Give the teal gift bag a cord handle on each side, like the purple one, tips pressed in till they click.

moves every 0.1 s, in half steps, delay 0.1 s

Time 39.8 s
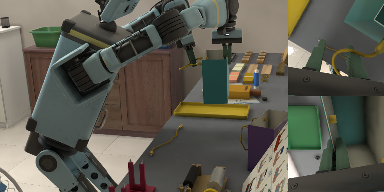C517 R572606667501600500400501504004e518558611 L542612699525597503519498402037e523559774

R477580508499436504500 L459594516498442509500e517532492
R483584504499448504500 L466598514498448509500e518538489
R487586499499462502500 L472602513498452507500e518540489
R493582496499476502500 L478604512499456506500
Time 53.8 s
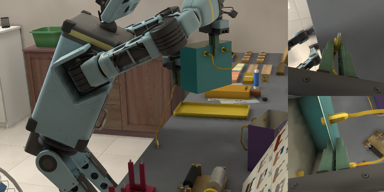C517 R559590653500600500559500419002e515560595 L529629705509599514570503429011e527567773

L501430487509572504500
L501430485511572503500
L502430483511574502500
L507430478509572502500e487462481
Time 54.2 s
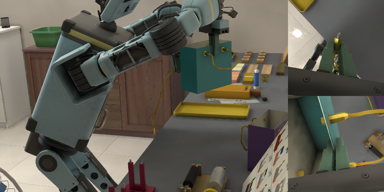C517 R559590653500600500559500419002e515559595 L528611701515598515516512402011e525560769

L509432469509572502500e482450476
R498498500 L511432462510572500500e489462470
L517434453510572500500e498478459
L522436447510570498500e493472456
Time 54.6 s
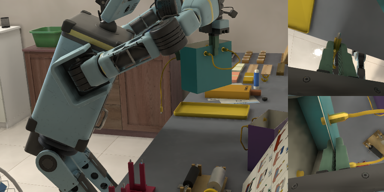C517 R559590653500600500559500419002e515559595 L531596694522597512464519409011e523552763

L525440440507566496500e487464454
L525448440505560497500e491476455
L520464454505544497500
L513478470503528497500
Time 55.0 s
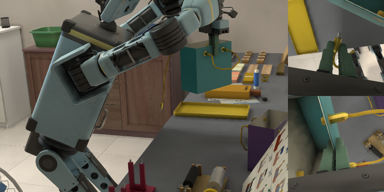C517 R559590653500600500559500419002e515560595 L536584682527596505427524436011e521547753

L507488486
L501496496500504500500
L500500500
hold
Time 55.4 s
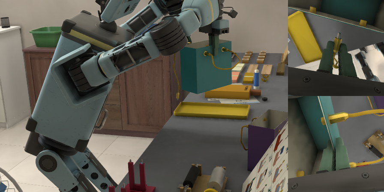C517 R559590653500600500559500419002e515560595 L537582679529596504422526443011e521547752

R500500500
hold
hold
hold
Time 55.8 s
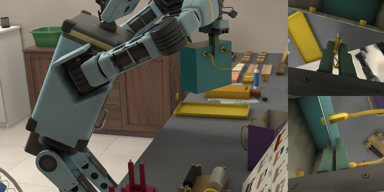C517 R559590653500600500559500419002e515560595 L537582679529596504422526443011e521547752

hold
hold
hold
hold
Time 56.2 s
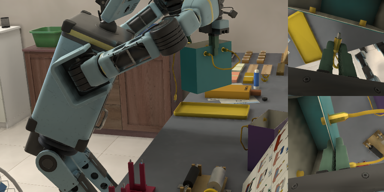C517 R559590653500600500559500419002e515560595 L537582679529596504422526443011e521547752

hold
hold
hold
hold
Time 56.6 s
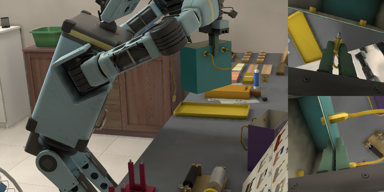C517 R559590653500600500559500419002e515560595 L537582679529596504422526443011e521547752

hold
hold
hold
hold
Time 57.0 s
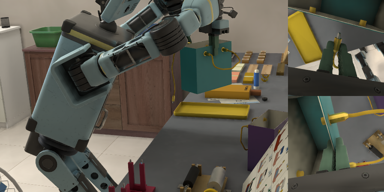C517 R559590653500600500559500419002e515560595 L537582679529596504422526443011e521547752

L492506492
L484514483501502498500
L477518475
L479518472501502498500
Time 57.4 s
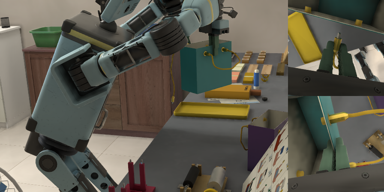C517 R559590653500600500559500419002e515560595 L535583677529595504422527444011e521547750

L488514476
L500508482
L503504487
L504500491
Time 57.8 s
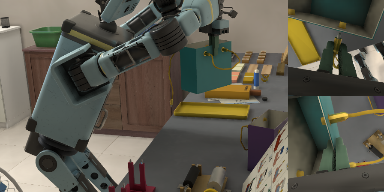C517 R559590653500600500559500419002e515560595 L533586672531595505422528444011e521547745

L504498493
L505500495
R497498505 L506500492498500499500
R494498510502500501500 L508500490
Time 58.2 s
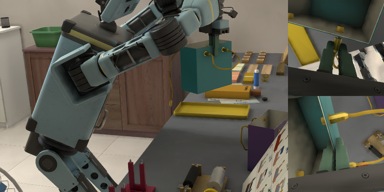C517 R559590653500600500559500419002e515560595 L534586670530595505422528444011e521547743

R491498513 L508498490495498497500
R489498515503500503500 L512498491495496495500
R486498518 L516498490493494496500
R482498521503498505500 L520498489492494494500
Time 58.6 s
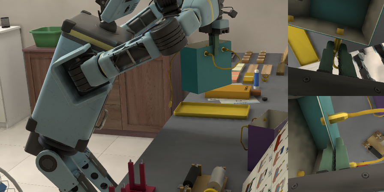C517 R559590653500600500560500420002e515560595 L534586670530595505423528443011e521547743

R480498521 L521498487
R479498522 L525498486492496492500
R477498522505500505500 L527498485
L525498486
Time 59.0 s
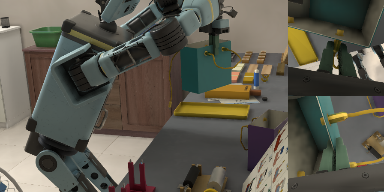C517 R559590654501600500561500421003e515560595 L534586669530595504424527441011e521548742

L524498488494496491500
R477498522504498507500
hold
hold
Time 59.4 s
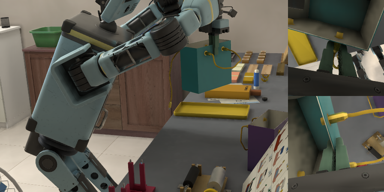C517 R559590653501600500561500421003e515560595 L535586669530595505424527441011e521547742

hold
hold
hold
hold
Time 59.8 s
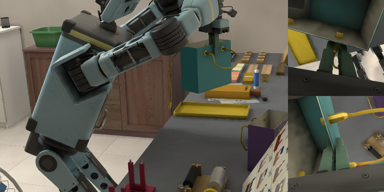C517 R559590653501600500561500421002e515560596 L534586669530595505424527441011e521547742

hold
hold
hold
hold
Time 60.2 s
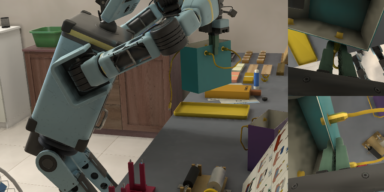C517 R559590653501600500561500421002e515560596 L534586669530595505424527441011e521547742

hold
R481500517503502505500 L518500491496504493500
R486500512 L513500493497508495500
R490502509503504503500 L509500494497506497500
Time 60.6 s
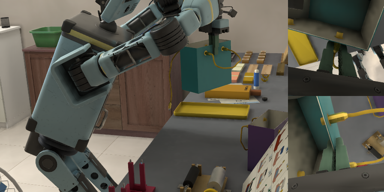C517 R559590653501600500560500420002e515560595 L535586669530595505423527442011e521547742

R495502505502504501500 L505502495500504498500
R498502500 L501502498
R500500498500502500500 L500500500500502498500
R501500498 L499500502
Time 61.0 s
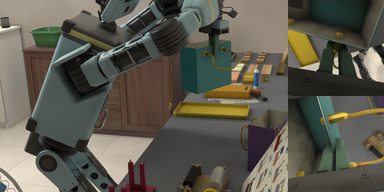C517 R559590653500600501560500420002e515560595 L535586669531595505422528444011e521548742

hold
R501500498 L498500500502500501500
L498500500
hold
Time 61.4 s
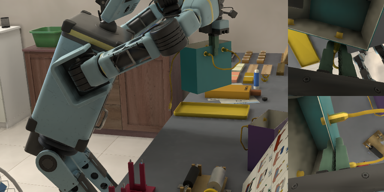C517 R559590653500600500559500419002e515560595 L535586669531595505422528444011e521548742

L499500502500500500500
hold
R500498500 L498498500
R500498500 L500498498500500500520
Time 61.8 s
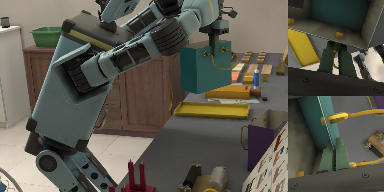C517 R559590653500600500559500419002e515560595 L535586669531595505422528444011e521548742

hold
hold
hold
L500498500
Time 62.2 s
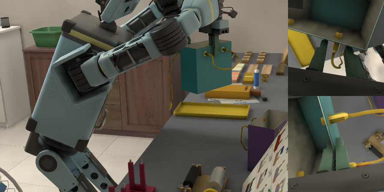C517 R559590653501600500559500419002e515560595 L535586669531595505422528444031e521548742

R500498500500500502500 L494484499e491486498
L487470505499496504510
R498500500 L475470533494480518500
L468482563490462535500
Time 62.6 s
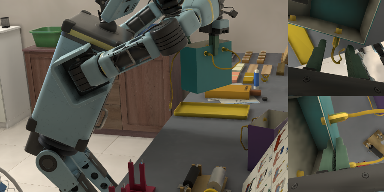C517 R559590653500600500559500419002e515560595 L532581671525597505424523439041e520545744

L465496583487450546500
L464504587486446551500e509530597
L463512583486444553500e504536602
L463518575486444553500e499544605
